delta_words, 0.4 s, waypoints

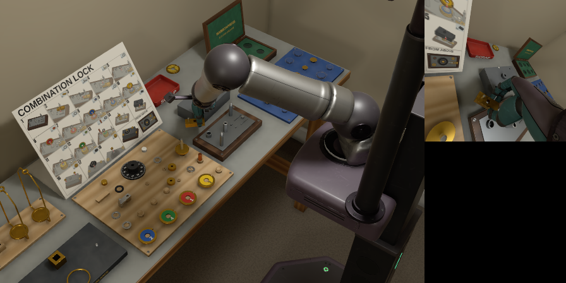R -36 1206 1281, 1 100 -1, -7 1 100, 19, tips 15 29 124, 23 62 125, 6 63 124, -10 42 56, -22 42 51. Base. Camera 1272, 0 71 70, 100 0 0

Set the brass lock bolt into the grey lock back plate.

R right 94 up 34 away 41 tipnear 1 ccw 29 close 15t502519494i499489496m500492497r500500500l500500500 B500500500
